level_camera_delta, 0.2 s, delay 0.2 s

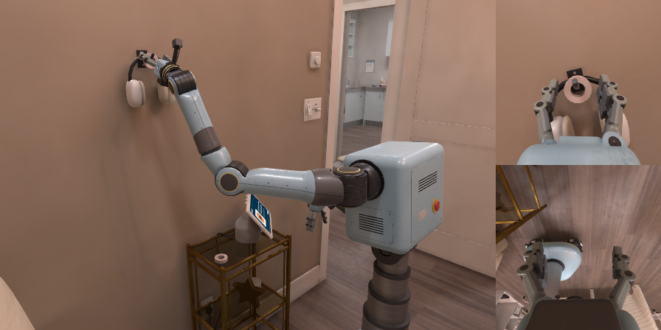R 349 810 1580, 8 99 -9, 74 0 67, 104. L -320 -20 1206, -55 -33 76, 72 26 64, 68. Camera 1451, 0 29 96, 100 1 0

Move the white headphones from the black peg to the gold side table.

R500500500 L508502489
